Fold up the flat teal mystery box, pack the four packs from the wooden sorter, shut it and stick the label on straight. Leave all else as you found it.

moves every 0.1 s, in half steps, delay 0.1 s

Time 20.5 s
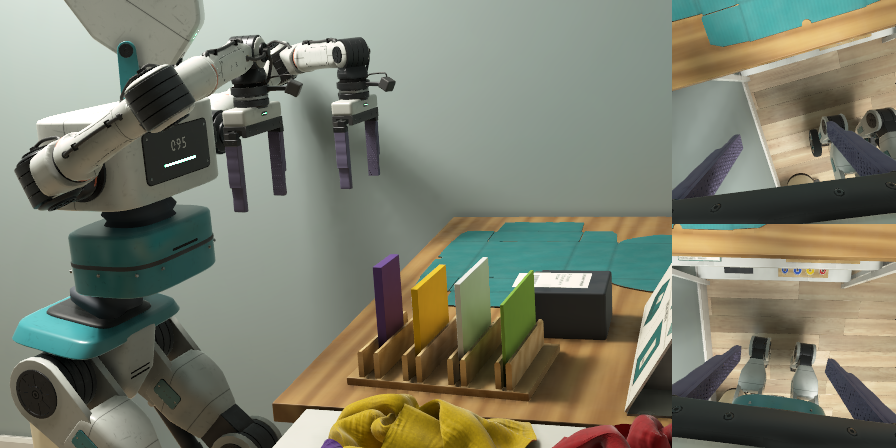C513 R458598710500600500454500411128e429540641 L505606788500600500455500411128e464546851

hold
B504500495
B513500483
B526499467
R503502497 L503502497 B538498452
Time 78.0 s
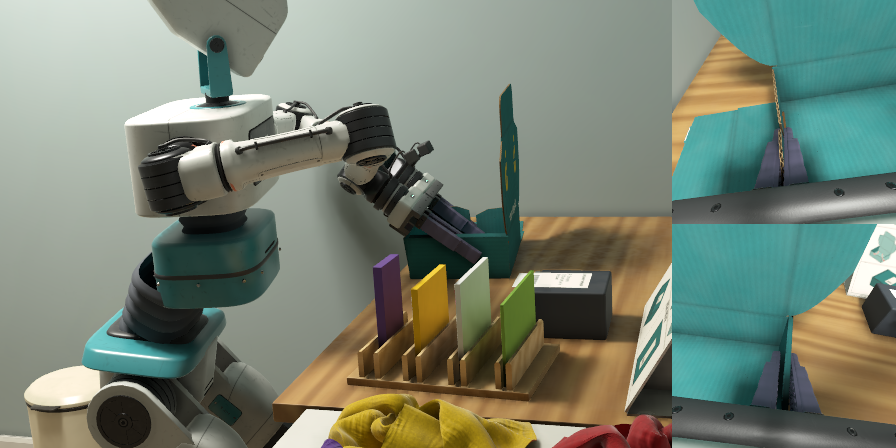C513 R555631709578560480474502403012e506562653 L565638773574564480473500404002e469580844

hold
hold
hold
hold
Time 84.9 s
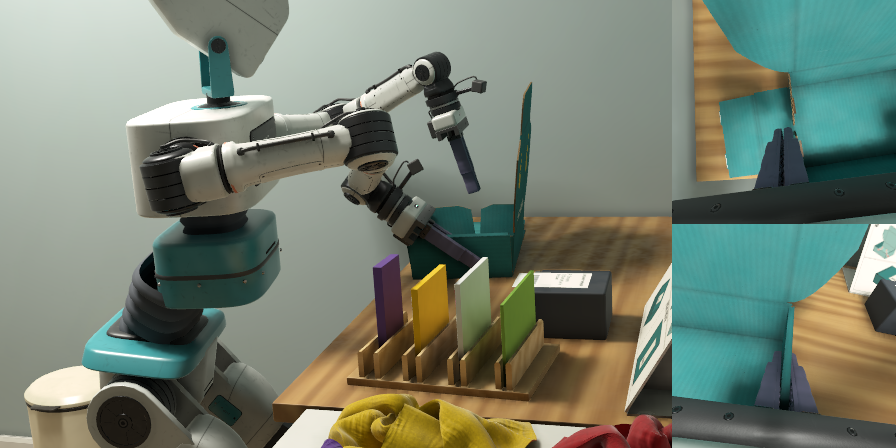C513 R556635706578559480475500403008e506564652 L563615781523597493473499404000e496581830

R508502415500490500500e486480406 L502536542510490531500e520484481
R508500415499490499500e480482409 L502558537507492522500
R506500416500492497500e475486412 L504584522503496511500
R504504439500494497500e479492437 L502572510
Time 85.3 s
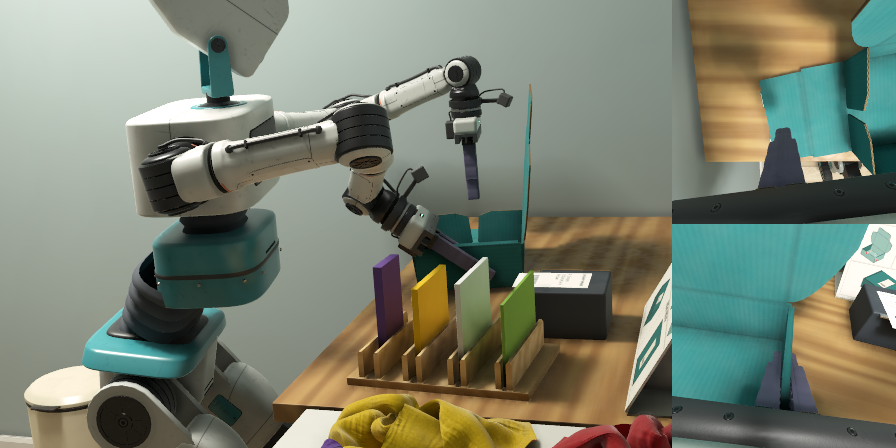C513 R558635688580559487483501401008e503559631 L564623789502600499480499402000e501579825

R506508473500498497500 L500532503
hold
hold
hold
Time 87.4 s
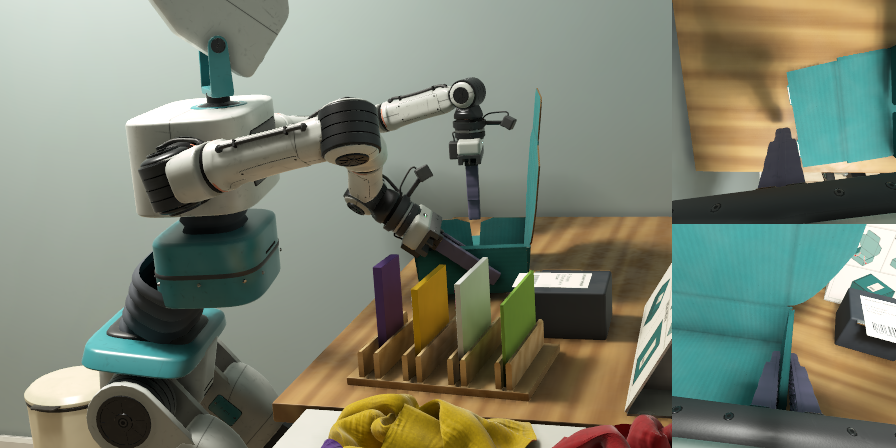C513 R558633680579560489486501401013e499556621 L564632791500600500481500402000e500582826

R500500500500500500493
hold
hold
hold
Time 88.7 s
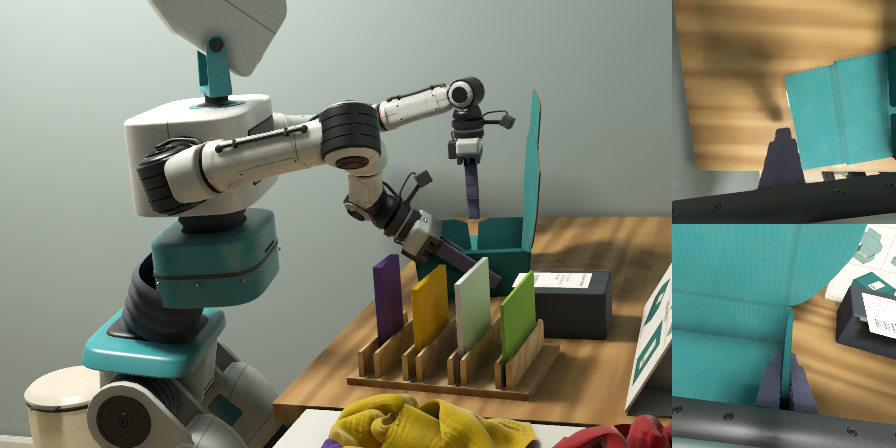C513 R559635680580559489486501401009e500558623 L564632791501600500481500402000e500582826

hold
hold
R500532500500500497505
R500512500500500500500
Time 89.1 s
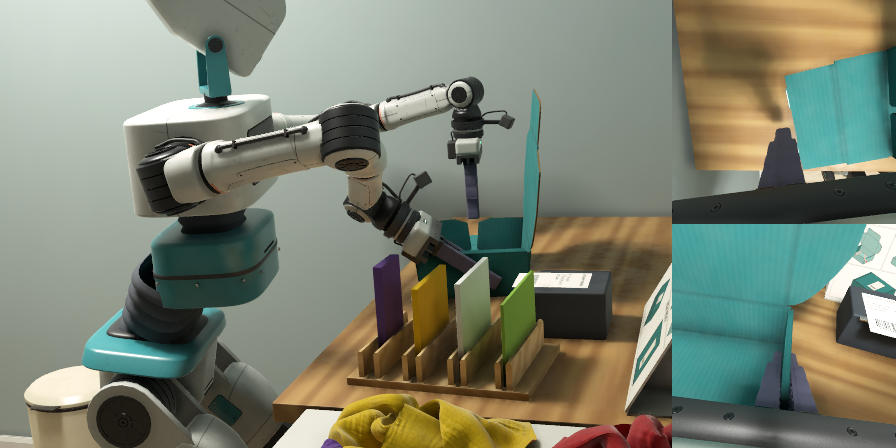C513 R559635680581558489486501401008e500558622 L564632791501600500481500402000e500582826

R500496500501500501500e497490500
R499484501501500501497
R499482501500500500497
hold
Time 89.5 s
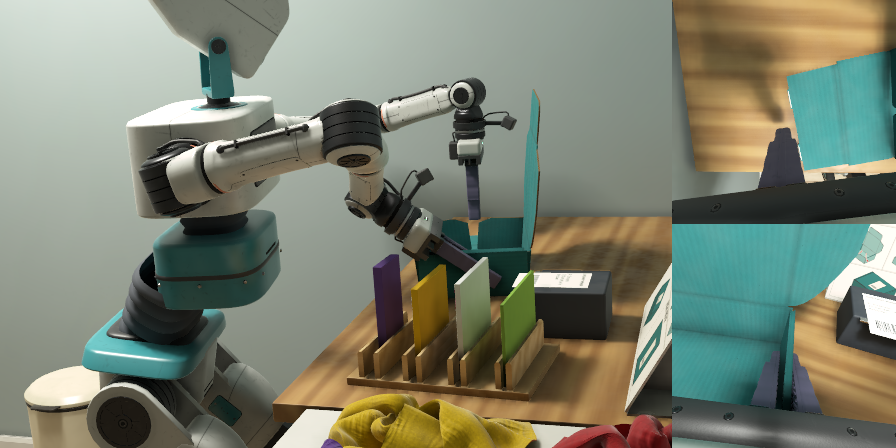C513 R558634680579560489486501401014e499556622 L564632791500600500481500402000e500583826

R500498500501500499500
hold
hold
R500500500
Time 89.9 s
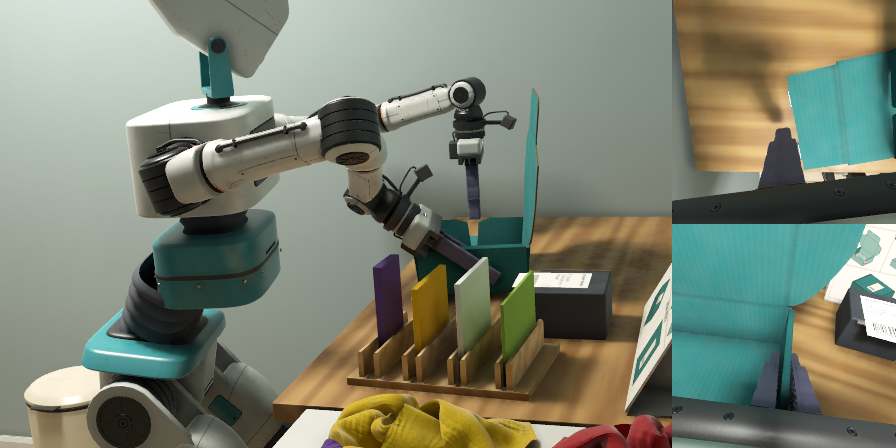C513 R558633680579560489486501401009e499556622 L564632791500600500481500402000e500582826

hold
R500502500
R500514500
R500528500
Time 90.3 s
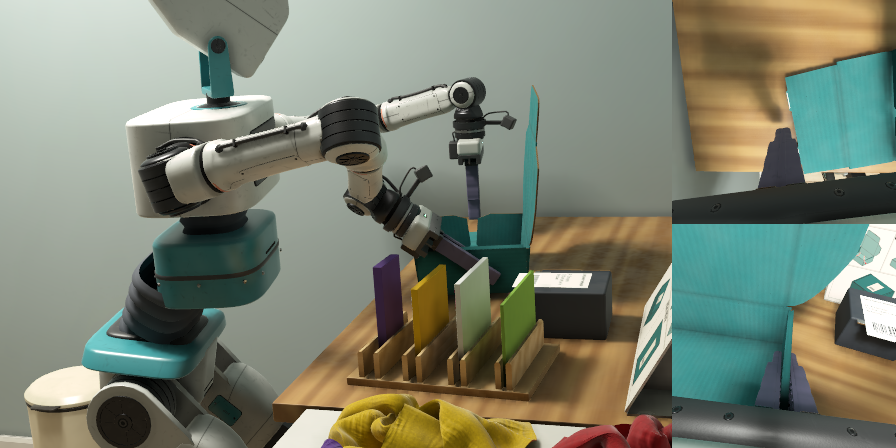C513 R558633680580560489486501401008e499556622 L564632791500600500481500402000e500582826

R500528500
R500530500
R500538500
R500546500501500499500e509524511
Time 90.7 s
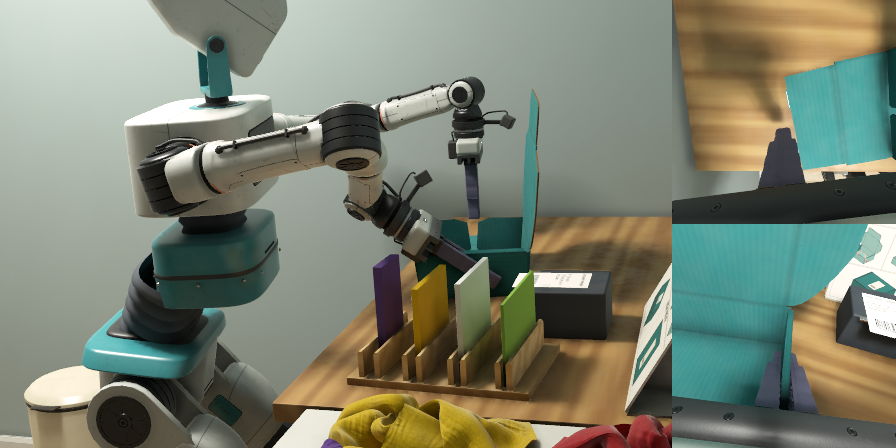C513 R558635680580559489486501401009e500558622 L564632791501600500481500402000e500582826

R501554499501500496500
R503560500
hold
hold
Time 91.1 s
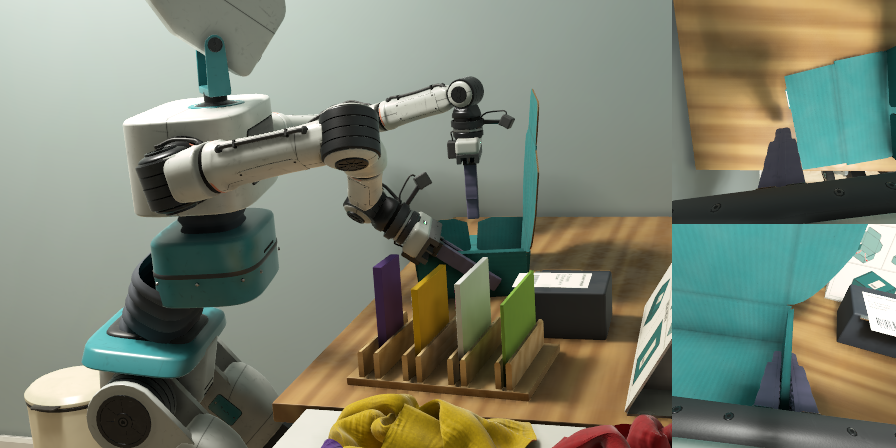C513 R558636680580559489486501401009e500558623 L563632791501600500481500402000e500582826

R506504500500500500500
L506504500
hold
hold
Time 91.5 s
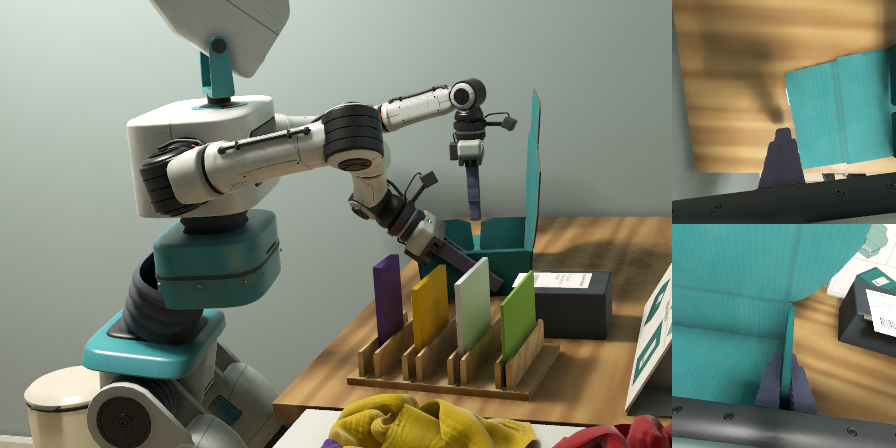C513 R559636680578561489486500401009e500558622 L564633791500600500481500402000e500583826

hold
L496484480500526500540
L491464459499554499540
L491456451499562499540
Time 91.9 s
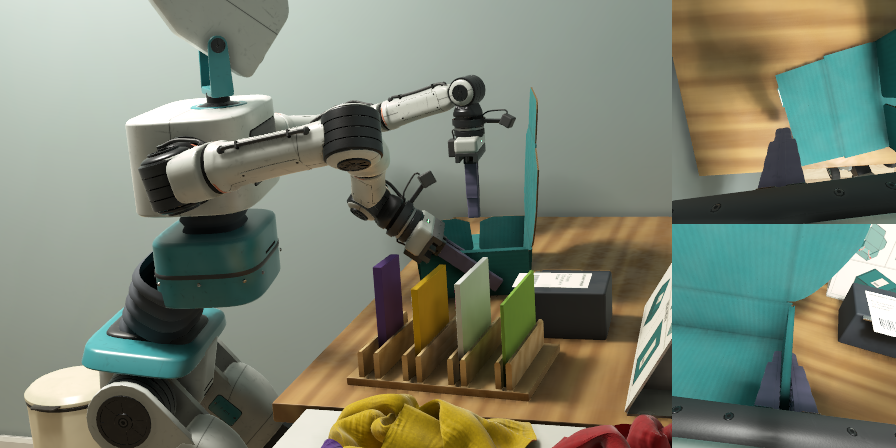C513 R559636680579560489486501401009e500558622 L563630788501600499467500406000e500582826

L492458452499562499540e519474485
L492460452497562500540e519468485
L491462451497562500540e516468485
L492472444496562499524e518472484
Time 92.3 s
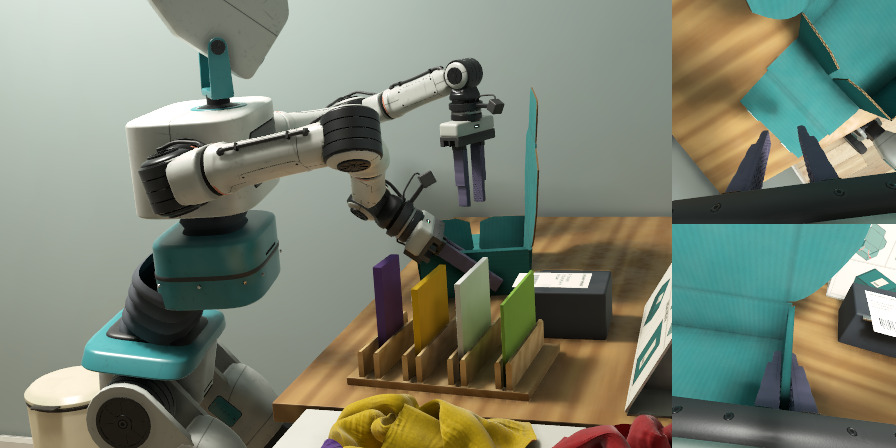C513 R559636680579561489486501401009e500558622 L561620777501600497427499432052e504577823

L493482437496562499500
R501504499501500496500 L495494428494562497500
L496498421491562498500
L494502418491560498500
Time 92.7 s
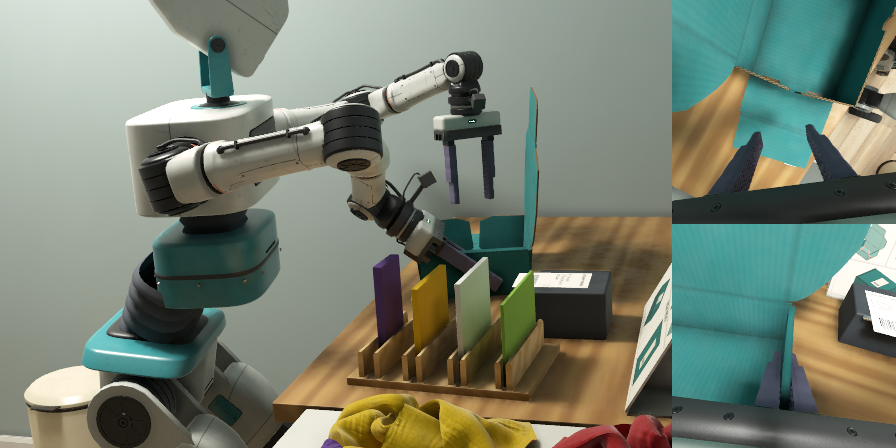C513 R559636680579561489486501401009e500558622 L560617762500600493404499474066e508574818

L495506422491558498500
L496516445494544497500
R501502499498500496504 L497526468496524499500
R501498499 L498534485497510500500
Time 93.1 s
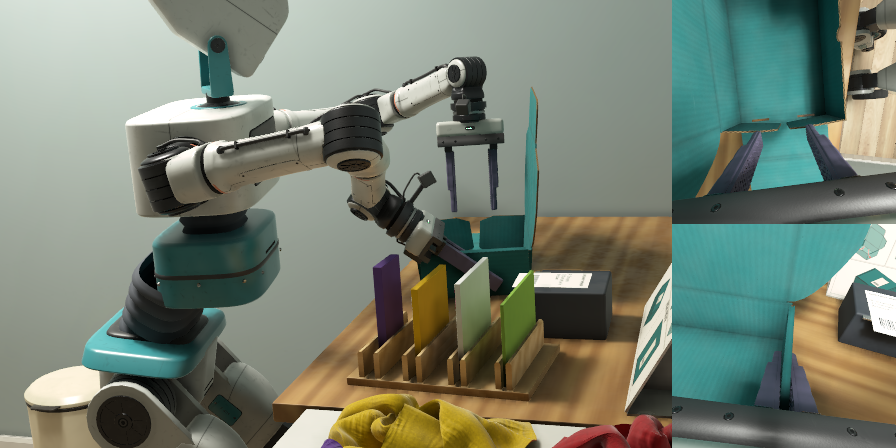C513 R559636680579561489486501401009e500558622 L558619748499599489401500512066e514575810

R503492500498500493500 L501536496500504500490
R510484501 L501528501
R513486498 L499528501501498501479
R511490497 L499530501500498503500
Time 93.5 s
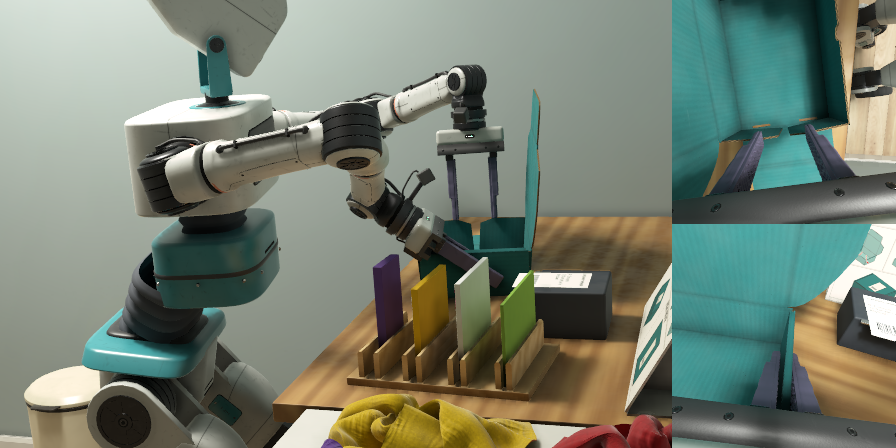C513 R560634680580559488486500401013e500558623 L559623746499599488401501515052e514577810

R506494497 L500520503
R508500497
R513502498500500500495 L500520503
R510502498e500494503
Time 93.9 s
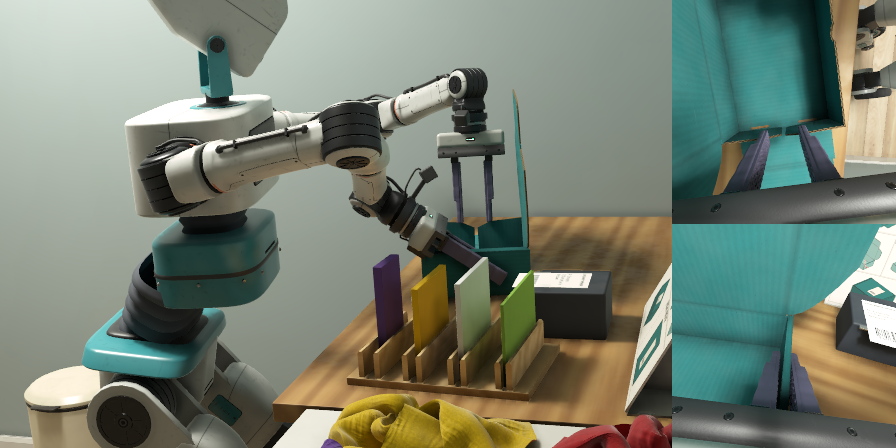C513 R561633680581558489486500401013e500557622 L558623746498599487401500515044e514578810

hold
hold
hold
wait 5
R501516501
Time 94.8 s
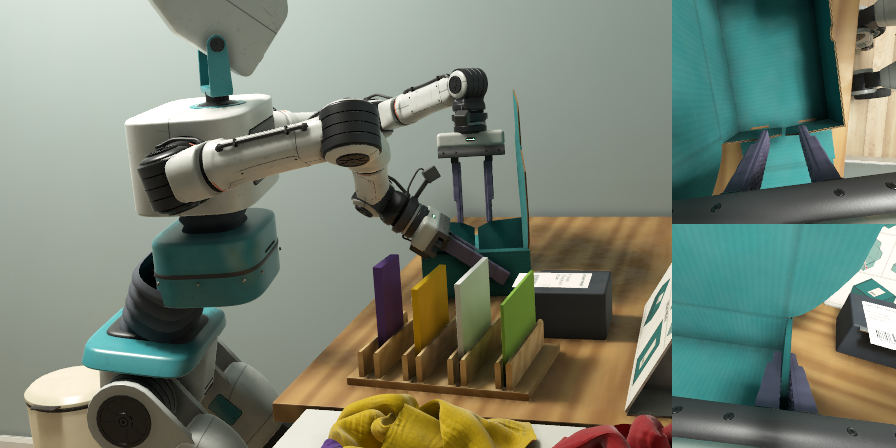C513 R562633679580558488486500401009e500556623 L558623746498599487401500515044e514578810

R501528501
R501536501
R501540501
R501540501501500501500
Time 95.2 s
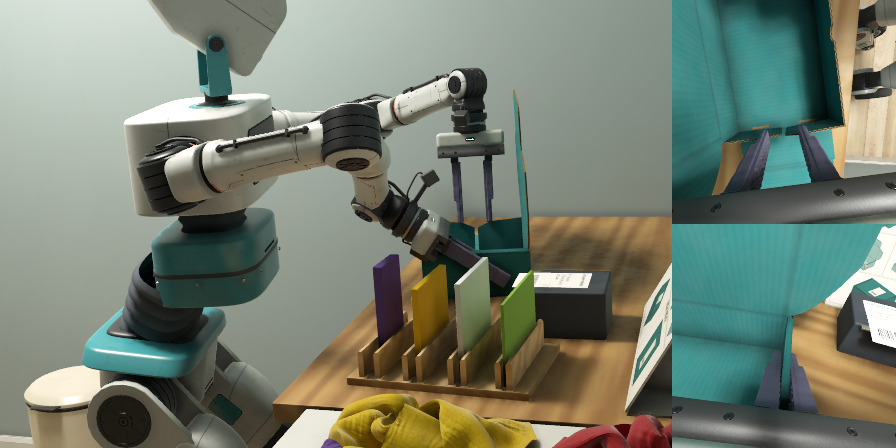C513 R562634679581557489486500401009e500558623 L558623746499599487401501515044e514578810

R501544501501500499500
R504548501500500497500
R504550501498500496500
R504550501500500494500
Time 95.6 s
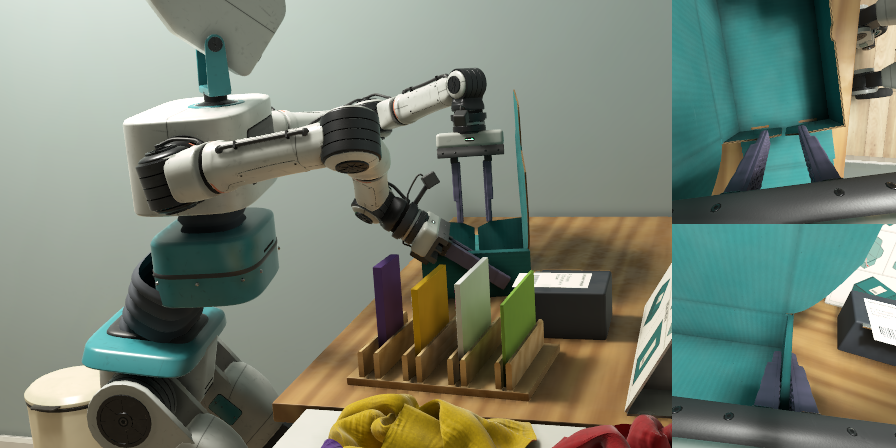C513 R562635679581557488486500401009e500559623 L558623746499599487401501514044e514578810

hold
hold
hold
hold
R504544498498500490504
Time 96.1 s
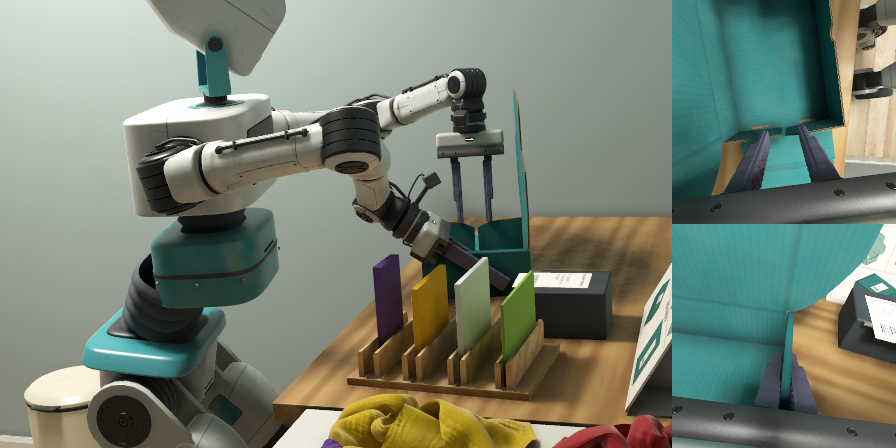C513 R562636679580559489486501401009e500559622 L558623746499599487401501514044e514578810

R503544494
R503546494
R503544494
hold
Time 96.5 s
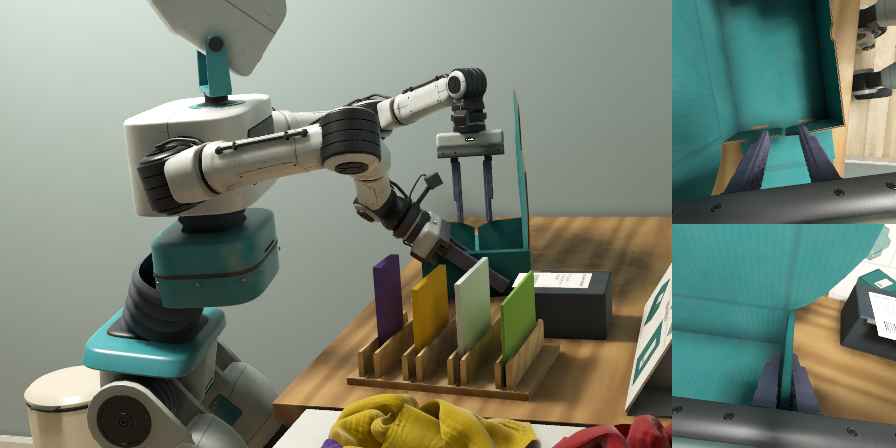C513 R562637680579561490486502401013e500559621 L558623746499599487401501514044e513578810

R505540491e514530523
hold
hold
R505540491
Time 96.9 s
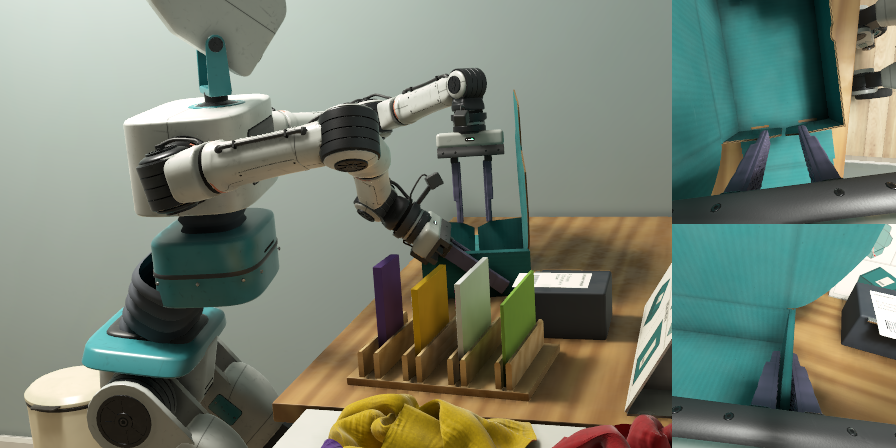C513 R562637680579561491486502401013e500558622 L558623746499599487401501514044e514578810

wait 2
R504528493494502486500
R503518494
R504504496494502486500
R503498497495502490487
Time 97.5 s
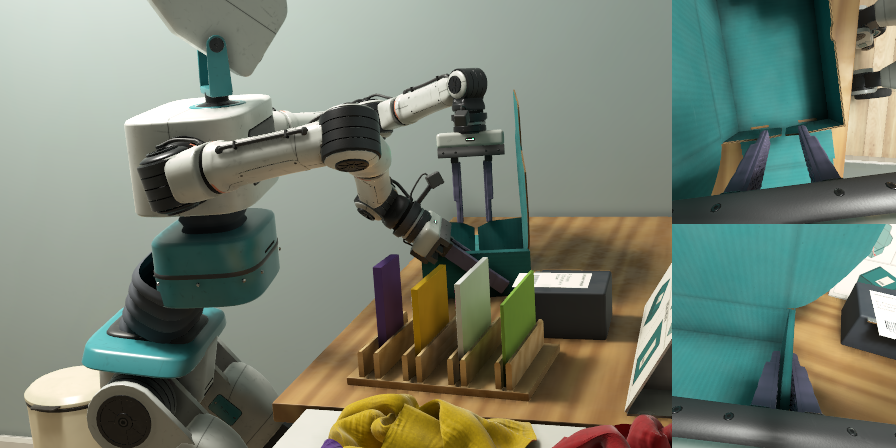C513 R562637680578562490486502401013e500558621 L558623746498599487401500514044e514578810

R501498499
hold
hold
R503506500498500493500
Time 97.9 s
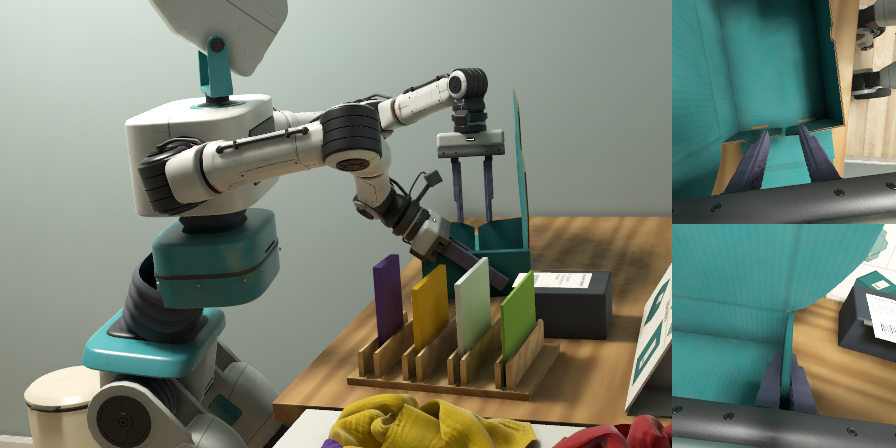C513 R562636679579561489486501401008e500558622 L558623746498599487401500515044e514578810

R503512500
R503520500498500490500
R504528498
R506536500498500487510
hold
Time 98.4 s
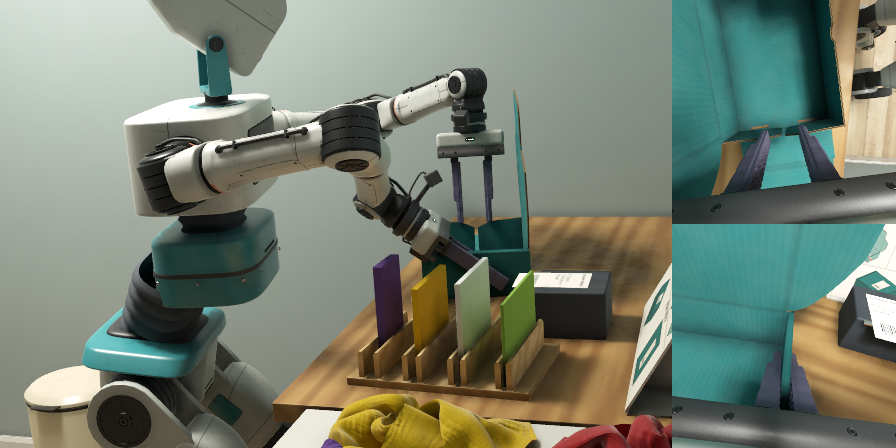C513 R562636679579560489486501401008e500558622 L558623746499599487401501515044e514578810

R506538500
R507542498498500487500e512530522
R507542498498500485500
R507538495495502485491
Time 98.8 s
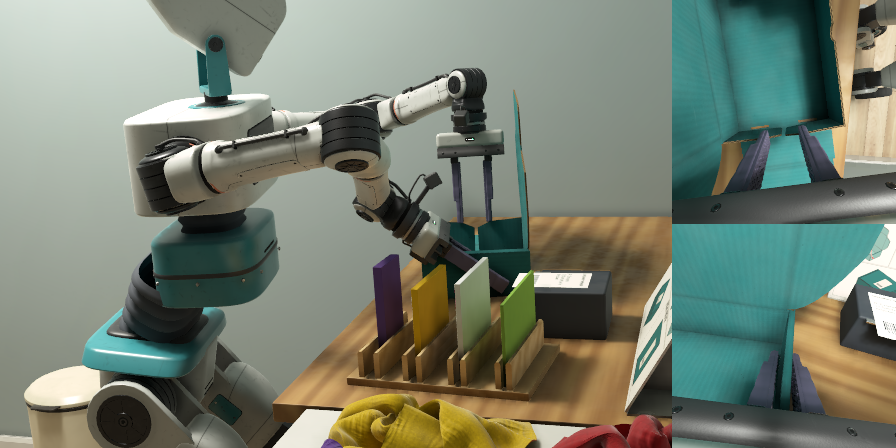C513 R562636680579560490486502401018e500559622 L558623746499599487401501515044e514578810

hold
hold
hold
hold
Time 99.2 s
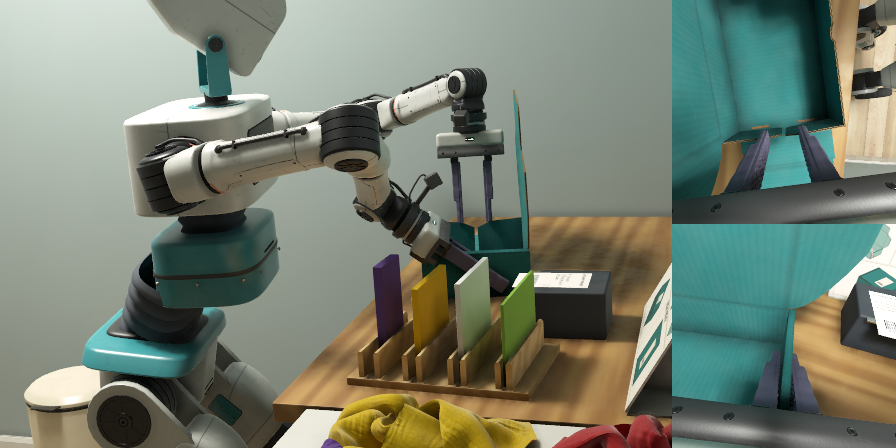C513 R562637680579561490486502401011e500558622 L558623746499599487401501515044e514578810

R508538497
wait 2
R507526493494500486505
R507514490491500489500
R505500488490502491500
R505490491491502492492
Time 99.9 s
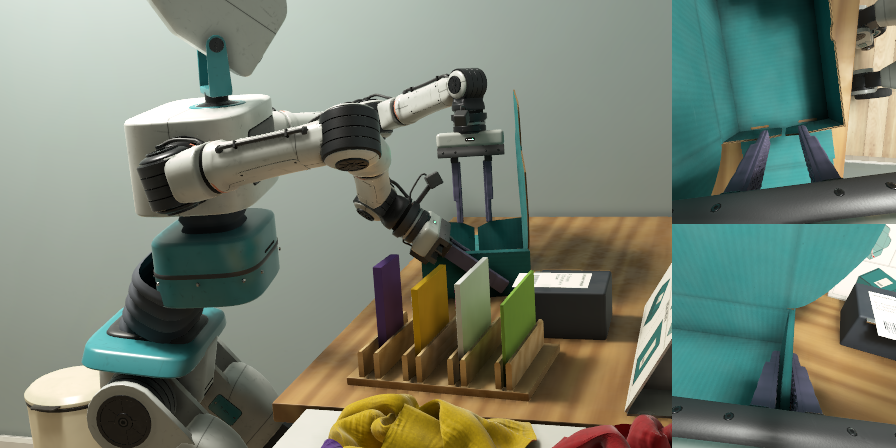C513 R561637680578562489486500401016e500558622 L558623746498599487401500515044e514578810

R504490493492500490500
R504494490494500492500
R503500494
hold
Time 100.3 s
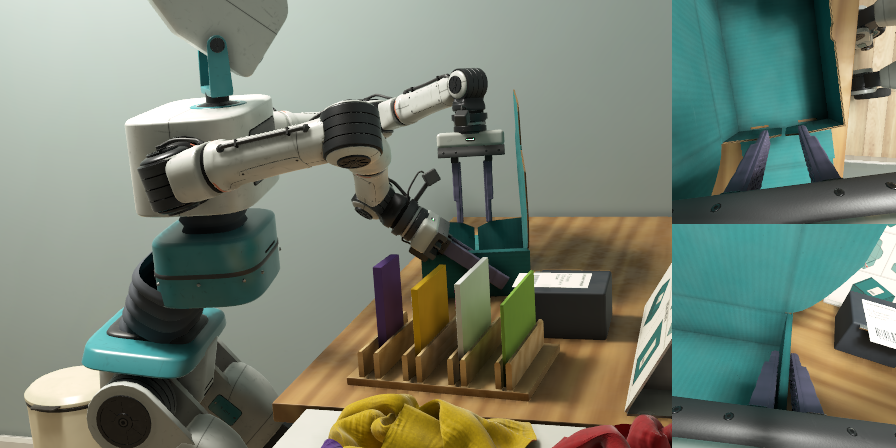C513 R562635679580559487486496401015e500557623 L558623746498599487401500515044e514578810

hold
hold
R504504493496502499497
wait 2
R505514491493502499500
